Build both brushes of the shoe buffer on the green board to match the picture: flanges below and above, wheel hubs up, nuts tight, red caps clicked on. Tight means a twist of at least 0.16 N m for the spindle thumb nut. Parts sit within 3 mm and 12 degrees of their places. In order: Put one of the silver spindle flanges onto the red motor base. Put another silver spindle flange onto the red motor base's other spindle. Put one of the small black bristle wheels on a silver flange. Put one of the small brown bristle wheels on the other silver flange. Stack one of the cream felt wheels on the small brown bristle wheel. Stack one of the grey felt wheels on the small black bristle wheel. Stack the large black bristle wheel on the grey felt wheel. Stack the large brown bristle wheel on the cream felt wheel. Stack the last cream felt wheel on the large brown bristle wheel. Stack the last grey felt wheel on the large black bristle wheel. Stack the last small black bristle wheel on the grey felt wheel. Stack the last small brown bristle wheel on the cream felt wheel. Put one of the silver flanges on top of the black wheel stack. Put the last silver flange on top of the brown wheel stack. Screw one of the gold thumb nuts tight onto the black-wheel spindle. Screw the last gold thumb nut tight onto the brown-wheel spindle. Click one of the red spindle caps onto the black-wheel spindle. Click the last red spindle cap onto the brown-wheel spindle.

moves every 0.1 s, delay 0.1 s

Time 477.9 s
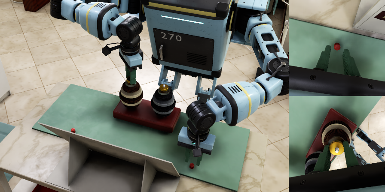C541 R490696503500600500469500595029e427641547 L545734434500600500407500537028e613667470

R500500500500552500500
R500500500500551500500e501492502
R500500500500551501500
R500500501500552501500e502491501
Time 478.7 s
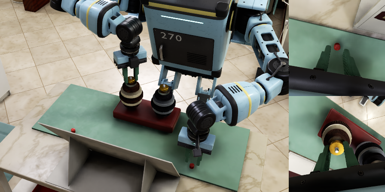C541 R490696503500600500595499531029e429634548 L545734434500600500407500537028e613667470

R500500501500552501500e504488502
R500500501500551501500
R500500501500548501500
R500500501500542501500
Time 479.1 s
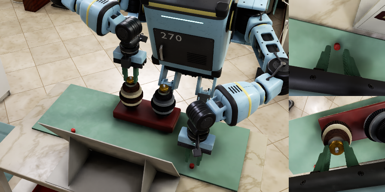C541 R490696503501600500589499455029e430629549 L545734434500600500407500537028e613667470

R500500501500535501500e505490501
R500500501500528501500
R500500501500523501500
R500500501500520501500
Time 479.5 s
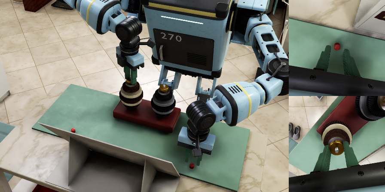C541 R490696503501600500557499418029e431626550 L545734434500600500407500537028e613667469

R500500501500518501500
R500500501500518500500
R500500500500516500500
R500500500500512500500
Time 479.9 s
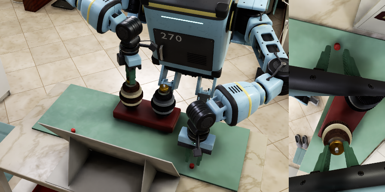C541 R490696503500600499535499407029e432624550 L545734434500600500407500537028e613667470

R500500500500508500500
R500500500500498500500
hold
hold
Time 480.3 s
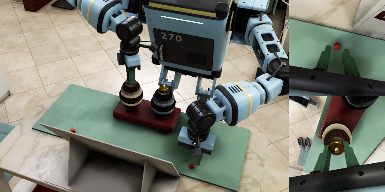C541 R490696503500600500529499404029e432624550 L545734434500600500407500537028e613667470

hold
hold
L499505499
L499510499
L499513499
